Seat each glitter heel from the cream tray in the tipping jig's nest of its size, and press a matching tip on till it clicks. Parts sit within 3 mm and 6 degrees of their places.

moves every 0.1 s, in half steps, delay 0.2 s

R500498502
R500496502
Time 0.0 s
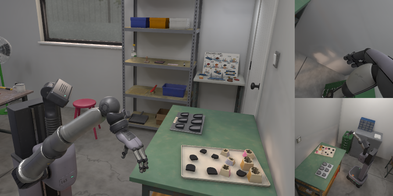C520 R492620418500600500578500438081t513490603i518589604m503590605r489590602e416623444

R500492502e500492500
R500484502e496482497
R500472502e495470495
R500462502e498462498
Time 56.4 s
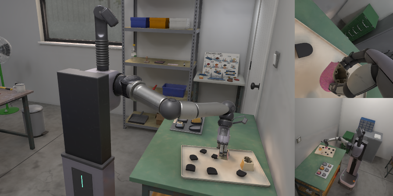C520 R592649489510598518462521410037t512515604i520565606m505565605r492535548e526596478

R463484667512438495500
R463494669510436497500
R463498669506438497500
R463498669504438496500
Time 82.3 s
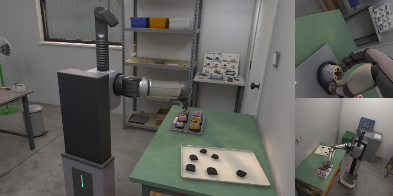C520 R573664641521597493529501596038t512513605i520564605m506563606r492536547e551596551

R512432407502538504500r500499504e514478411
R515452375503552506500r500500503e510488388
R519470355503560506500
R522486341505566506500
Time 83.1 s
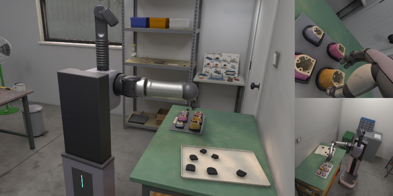C520 R578650608512599488570500571052t512507605i520571605m506571605r492534555e553591522

R522498335506568505500
R522500335508568503500
R520500335508568503500e440492400
R520500335508570501500e436490408
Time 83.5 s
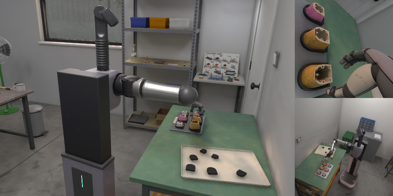C520 R581650581505599489592500539052t512507605i520571605m506571605r492534555e547590502

R520498335506570501500e431488416
R522498335506570499500e430490426
R522504335506568499500
R522518337508568499500
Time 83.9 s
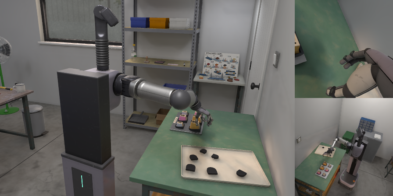C520 R584650557501600493600500506052t512507605i520571605m506571605r492534555e536589486

R520534341506566499500
R518554359506560499500
R514566381504550496500
R512562413502536496500
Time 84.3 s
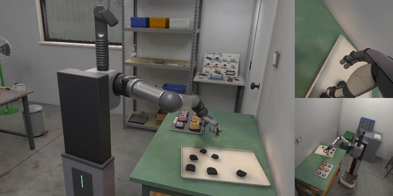C520 R588652530499600497594500467052t512507605i520571605m506571605r492534555e525588476

R507548442502524498500
R503526470500514498500
hold
hold
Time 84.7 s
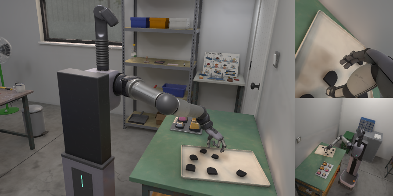C520 R591663510500600500581500442052t512507605i520571605m506571605r492534555e522589474

R500500502
hold
hold
R500510502t500505500i500495500m500495500
R500522502
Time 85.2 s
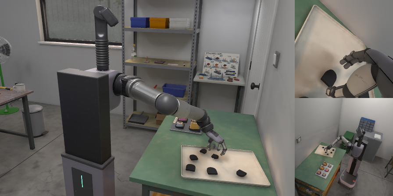C520 R591664508501600500579500439052t512507605i520571605m506571605r492534555e522589474

R500534502i500495500m500495500
R500536502t500504500i500495500m500495500
R500530502t500504500i500495500m500495500
R500520502t500504500i500495500m500495500
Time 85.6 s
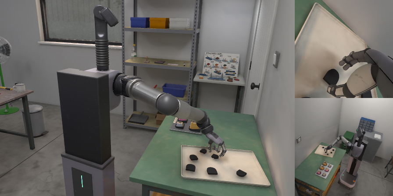C520 R591667508501600500579500439043t512511605i520567605m506567605r492534555e523590475

R498510502t500504500i500494500m500495500
R498504502t500504500i500494500m500495500
Rt500504500i500494500m500495500
Rt501500500i500494500m500495500
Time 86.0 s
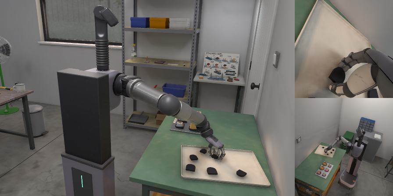C520 R592672508501600500579499439033t512515605i520561606m506561605r492534555e525591476

Rt500503500i500498500m500499500
Rt501507499i499498499r500500498
hold
Rt500508498i499497499m500497499r500500497
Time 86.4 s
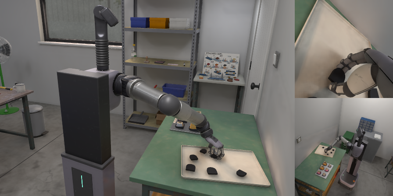C520 R591672508501600500579499439028t513515605i520556606m506557605r492534555e525591476

Rt500507499i500496499
Rt500506499i500495499r500500498
Rr500501498
hold
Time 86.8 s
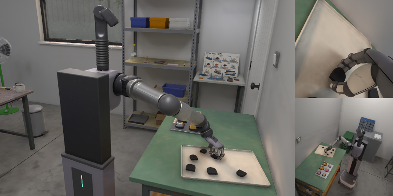C520 R591672508501600500579499439026t512518604i520557605m506557605r492534552e525591476

R500500504
hold
hold
hold
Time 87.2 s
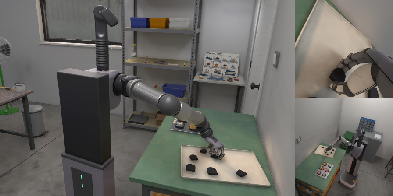C520 R591672508501600500579499439026t512518604i520556605m506557605r492535550e525591476

R498488502500502502500
R498474504502504502500
R495446512505510506500
R490422523509520511500
R485402539519538518500
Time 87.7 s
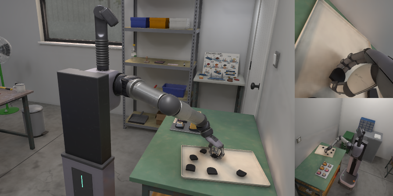C520 R591671508500600500579500439025t512518604i520556605m506557605r492535550e525590476

R477398556526554524500
R472412572536570527500
R465434581542580528500
R460462587546584522500
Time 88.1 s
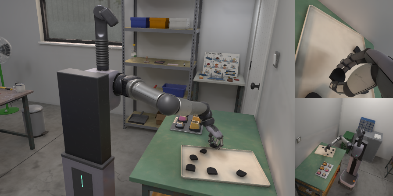C520 R590659512494600507570509429025t512518604i520556605m506557605r492535550e524590475

R458482589545588516500
R456494591541588510500
R454498592536588505500
R454500594530588501500
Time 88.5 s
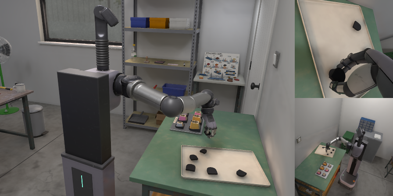C520 R583649528491592538525539411025t512518604i520556605m506557605r492535550e528594478

R453500596522590498500
R453500598512590497500
R453498598504590498500
R453498600498590504500
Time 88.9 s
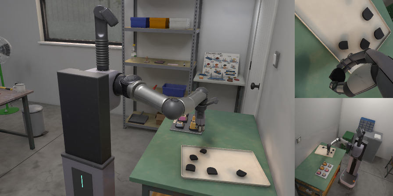C520 R577648543514583553481555419025t512518604i520556605m506557605r492535550e530597481

R455498600491592509500
R457498603486592517500
R461498603482592525500
R461496603481590532500
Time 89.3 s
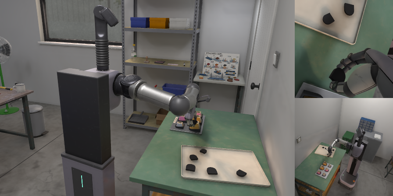C520 R570648559537584540444555438025t512518604i520556605m506557605r492535550e539595490

R463496601484590541500
R463498599488590547500
R466502595493588552500
R470518586500580550500
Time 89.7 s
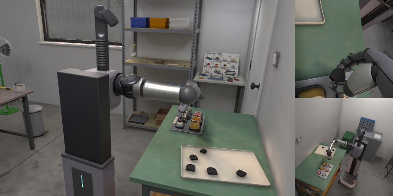C520 R564648575536592512412538471025t512518604i520556605m506557605r492535550e550589509

R475534574504568545500
R481542553505550533500
R487540535506534523500
R492526519503520512500
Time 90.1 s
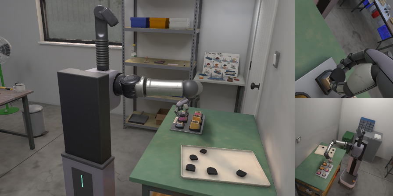C520 R558651589511599498402511515025t512518604i520556605m506557605r492535550e553586523

hold
hold
hold
hold
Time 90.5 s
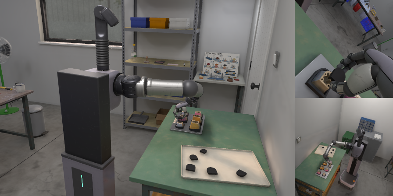C520 R557656594500600499405500530025t512518604i520556605m506557605r492535550e553588526

hold
hold
R496498498
hold
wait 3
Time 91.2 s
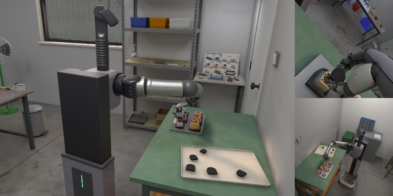C520 R556656594500600499405500530025t512518604i520556605m506557605r492535550e553588526

R500508496502500500500
R501518492
R501528492t502506499i499497499m499497499
R498528496
R498522500
R498516502
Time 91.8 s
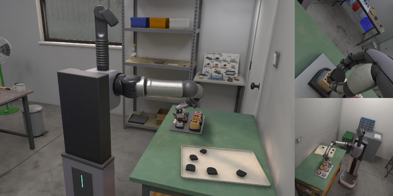C520 R557658593500600500405500531025t512518604i520556605m506557605r492535550e553588525

hold
Rt499507499m500498499
hold
hold
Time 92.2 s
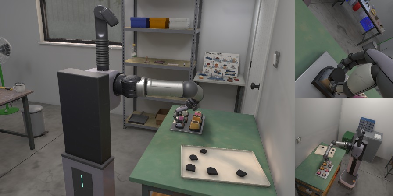C520 R557662593500600500405500530027t514517605i520557605m505557605r492535550e553589527

R498498500t500503500i500498500m500499500
Rt501500500i500499500
Rt501499500i500502500m500501500
R498498500t501498500i500503500m500503500
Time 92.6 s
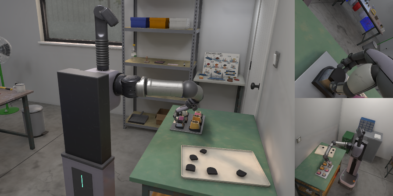C520 R557662593500600500405500530027t513517605i520557605m505557605r492535550e553589527

Rt500497500i500504500m500504500
Rt500493500i500509500m500509500r500500501
Rt500495500i500509500m500508500r500499503
R498494500t500497500m500506500r500499504
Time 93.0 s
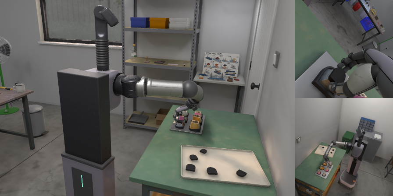C520 R557662593500600500405500530033t513515605i520560606m505560605r492535550e553589526

R500480500
R502466500t499500500r500500502
R502468498
Rr500500501
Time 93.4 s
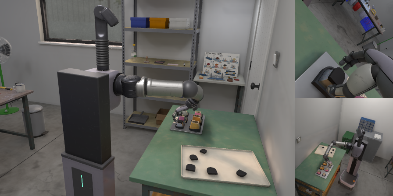C520 R557661593500600500405500531046t513510605i520568606m505568605r492534554e553589526

hold
hold
R498498502
hold
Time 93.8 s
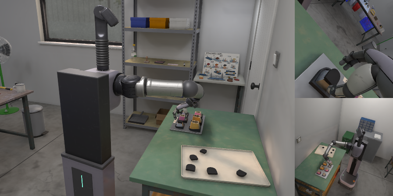C520 R557657592500600500405500531046t512510605i520568606m505568605r492534555e553588525

hold
hold
R498498502
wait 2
R498490500500504500500t500497500i500503500m500504500
R498482498500506500500
R498480498500508500500
R498484498500508500500
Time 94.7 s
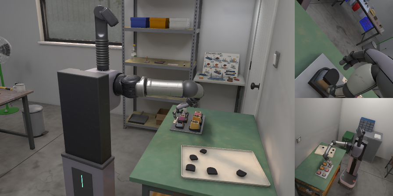C520 R557657593500600500405500531048t512509605i520570606m505570605r492534555e553588525

R498492498500508500500
hold
R498498500500502500500
hold
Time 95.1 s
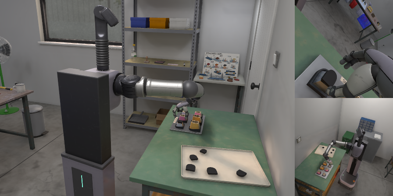C520 R557654592500600500407500536052t512507605i520571606m505572605r492534555e553588523

hold
R498510500t500504500i500496500m500495500
R498524500
R498534500i500495500m500495500
R498536500t500504500i500495500m500495500
R498530500t500504500i500495500m500495500e499512508
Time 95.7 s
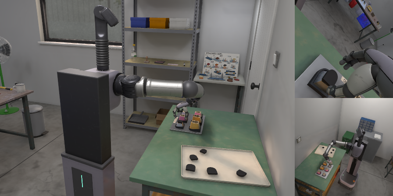C520 R557656592500600500407500536046t512509605i520569606m505568605r492534555e553588523

R498522500t500504500i500494500m500495500e498510504
Rt500504500i500494500m500495500e500510502
Rt500505500i500494500m500495500
Rt500505500i500494500m500495500
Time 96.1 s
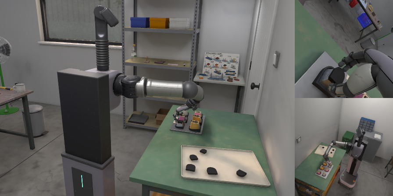C520 R557661592500600500407500536036t513514605i520563606m505563605r492534555e553589525

Rt500505500i500494500m500495500
Rt500503499i500498499m500499499
Rt501507498i499498499m500499499r500500499
Rr500500497
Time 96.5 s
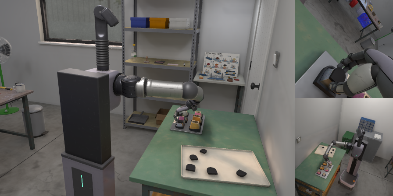C520 R557662592500600500407500536029t513516605i520557606m505558605r492534555e553590525

Rt501507499i499496500m500497500
Ri500495499
Rm500496499r500500498
R498494500
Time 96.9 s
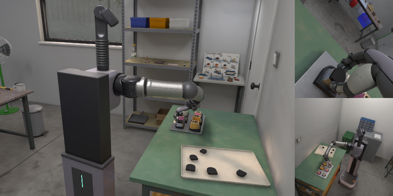C520 R557662592500600500407500536028t513518604i520558606m505559605r492534553e553590525

R498484500
R498472500
R498466500
R498470500
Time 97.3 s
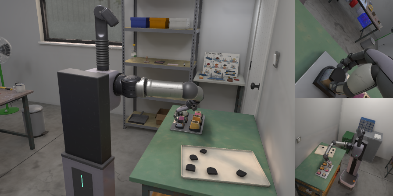C520 R557661592500600500407500536027t513517605i521556605m505557605r492534551e553590524

hold
hold
hold
hold
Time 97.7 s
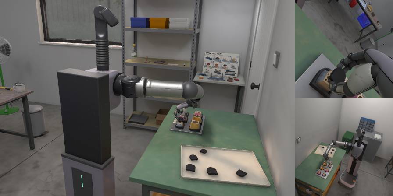C520 R557657592500600500407500536027t513517605i521556605m505557605r492534551e553589523

R496506502502492500500
R494516505502484500500
R494524505
R496528504
R498522500
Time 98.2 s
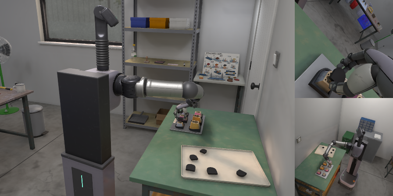C520 R557657592500600501406499533027t513517605i521556605m505557605r492534551e553589524

R498516500
hold
hold
R498500500
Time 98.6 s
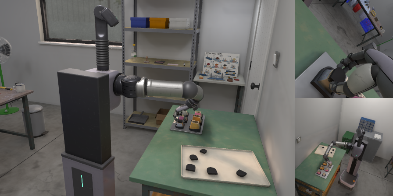C520 R557661593499600501404499529027t513517605i521556605m505557605r492534551e553590526

hold
hold
hold
hold
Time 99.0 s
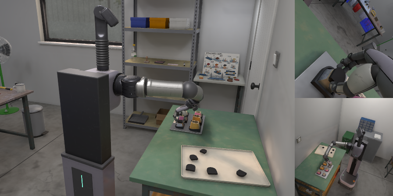C520 R557662593499600501404499529027t513517605i521556605m505557605r492534551e553590526

R498500498
hold
hold
hold
Rt500504500i499499500m500499500
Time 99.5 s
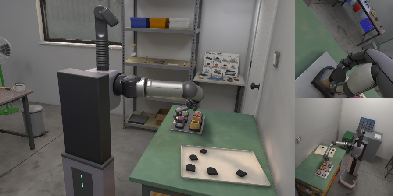C520 R557662593500600501404499529027t513517605i521556605m505557605r492534551e553590526

R500498500t501500500i500500501m500499500
Rt500498500i500502500m500502500
Rt500497500i500502500m500503500
Rt500496500i500504499m500504500
